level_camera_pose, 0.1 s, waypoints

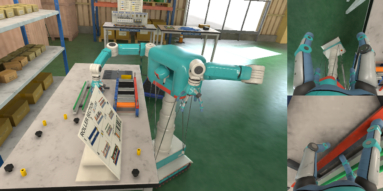R -314 713 1235, 0 100 -1, -100 0 -7, 37, tips 0 -25 123, 95 0 109, 0 25 124, -96 0 108. L 279 518 839, 0 100 0, -65 0 -76, 126, tips 0 73 123, 73 0 123, 0 -73 123, -73 0 123. Base. Camera 1586, 3 49 87, 100 -6 0
R421678559500600499400500493037t500500500i500500500m500500500r500500500 L570630460500600500435500424126t500500500i500500500m500500500r500500500 B500500500

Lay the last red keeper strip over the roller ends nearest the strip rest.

R421678559500600500400500493037i502500498r500500499 B499500500
